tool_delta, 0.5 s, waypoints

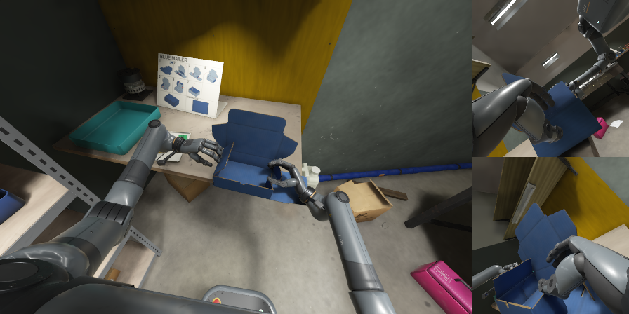R 135 526 396, -97 7 21, 16 -42 89, 38, tips 21 22 123, 26 76 124, 6 77 125, -15 79 121. L -88 517 445, 74 65 -17, -63 76 15, 45, tips 17 -15 124, 26 -75 124, 6 -78 124, -15 -79 121. Base. Head 8 48. Camera 1458, 0 74 67, 100 0 0

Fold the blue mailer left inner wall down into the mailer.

R495498500500501501505t497495501i500500500m500500500r500499500 L493497528459500499503t500500500i500496501m500499501r500500500 B500500500
